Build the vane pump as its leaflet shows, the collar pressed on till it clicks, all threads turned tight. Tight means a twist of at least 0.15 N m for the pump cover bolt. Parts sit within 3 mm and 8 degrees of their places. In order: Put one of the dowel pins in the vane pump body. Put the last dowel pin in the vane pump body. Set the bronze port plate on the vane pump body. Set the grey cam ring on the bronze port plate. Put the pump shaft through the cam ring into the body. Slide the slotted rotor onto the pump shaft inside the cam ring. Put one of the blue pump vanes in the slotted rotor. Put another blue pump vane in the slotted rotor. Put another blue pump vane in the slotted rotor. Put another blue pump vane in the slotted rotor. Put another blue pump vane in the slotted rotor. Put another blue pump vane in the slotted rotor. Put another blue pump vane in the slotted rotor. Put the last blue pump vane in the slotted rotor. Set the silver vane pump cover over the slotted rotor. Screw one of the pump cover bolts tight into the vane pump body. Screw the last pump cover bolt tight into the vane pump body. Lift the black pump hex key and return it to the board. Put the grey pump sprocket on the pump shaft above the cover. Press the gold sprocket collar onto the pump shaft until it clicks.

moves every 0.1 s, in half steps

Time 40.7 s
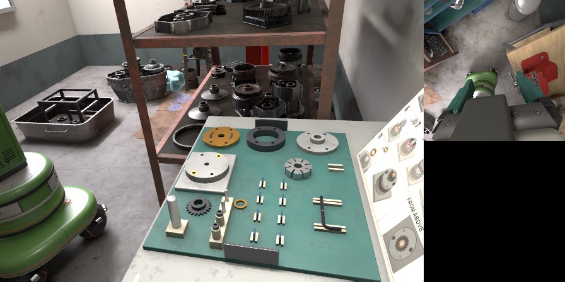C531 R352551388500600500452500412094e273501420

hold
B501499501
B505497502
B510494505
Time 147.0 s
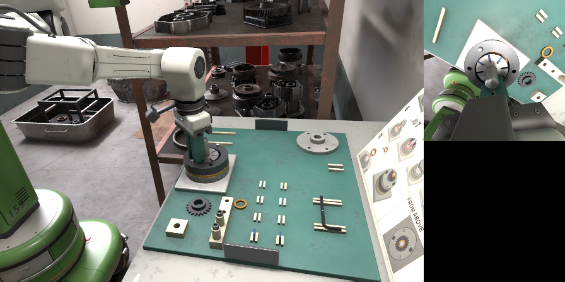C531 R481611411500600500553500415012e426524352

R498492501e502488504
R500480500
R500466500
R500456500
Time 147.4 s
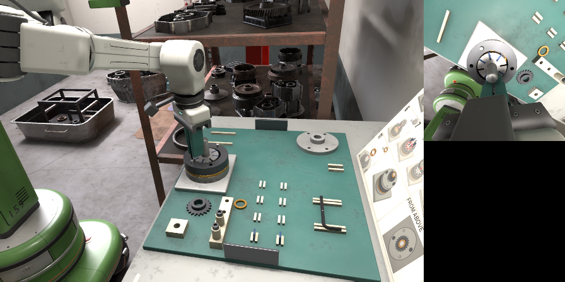C531 R481606411500600500553500415009e426520352

R498450501
R498448501
R507454487500494500500
R521466462500480500500e482474500
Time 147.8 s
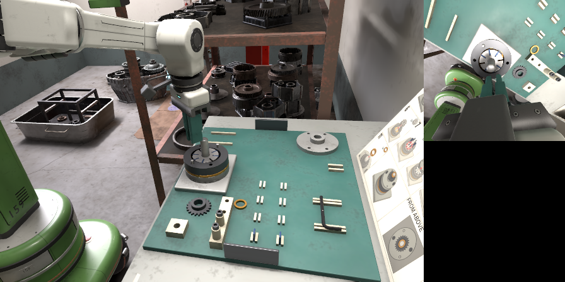C531 R483596410500600500556500417009e423514353

R537488436500468500500e482492496
R550512413500462500500e486518491
R555532402500460500500e495532491
R558540398500458500500e503538492
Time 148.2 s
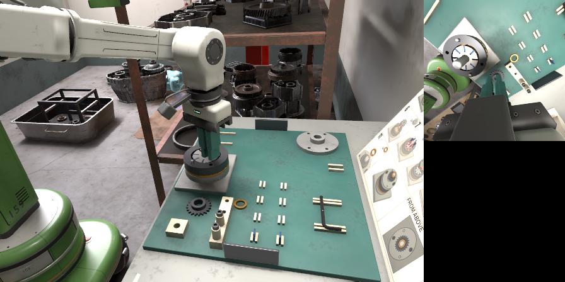C531 R493600392500600500577500436009e421516352

R556542399500458500500e512536496
R556546399500460500500
R555546402499460498500
R554548404497460499500
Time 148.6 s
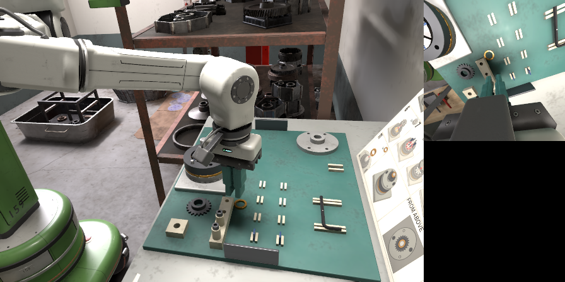C531 R505609371499600501592501461009e424524351

R546548420497462499500
R534548440499470498500e526532507
R520542465499480498500e516526505
R511532486e508522503
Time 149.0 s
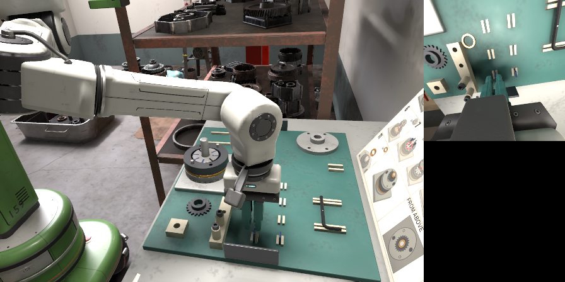C531 R511618360500600500598500479009e430532353

R503526496e503518501
R500518500
R501514502
R501504502
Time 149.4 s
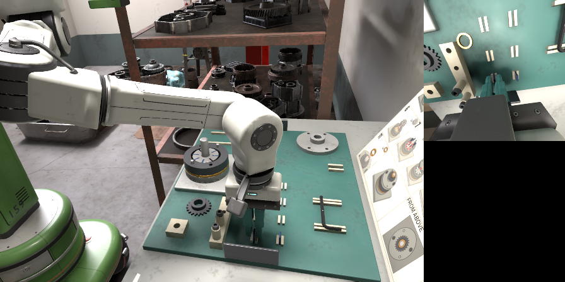C531 R512622360500600500598500479009e430535353

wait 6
R500500500500500500491
hold
hold
hold
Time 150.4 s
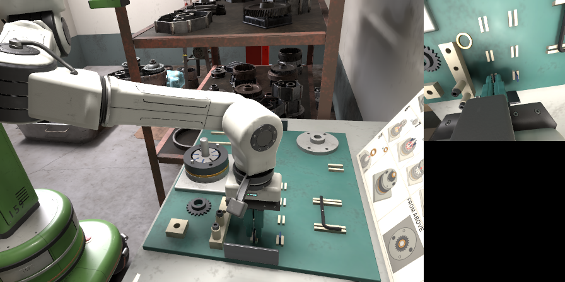C531 R512622360500600500598500479003e430535353

hold
hold
R500494500
R500486500
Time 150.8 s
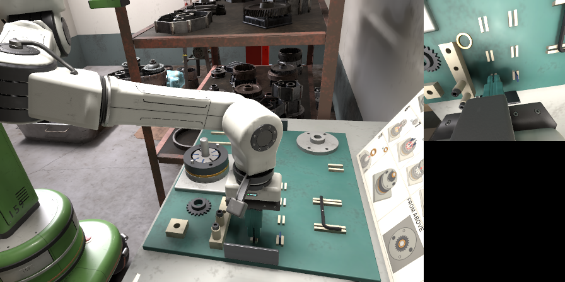C531 R512622360500600500598500479002e430535353

R498468501
R498442501500498500500
R496414509500494500500e488442499
R490394521500490500500e485428501
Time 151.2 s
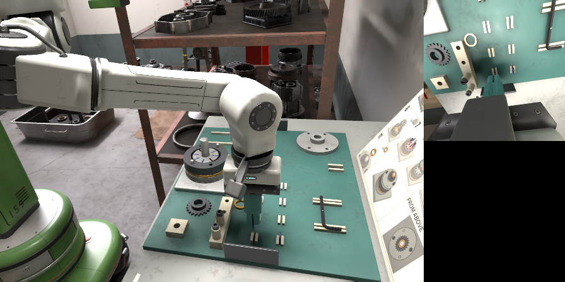C531 R511611360500600500598500481002e428528352

R481392541501482502500e479430502
R470406568501474502500e474440502
R459428591501468502500e474448502
R453450605500464500500e479456504
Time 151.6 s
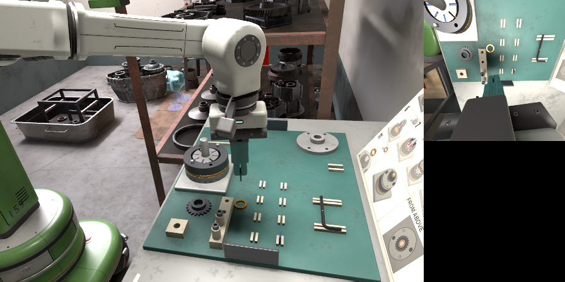C531 R505591373500600500600500498002e423515353

R448472613501462502500
R446486618501462502500
R446498618501462502500e507488505
R446506618503460501500e518492509
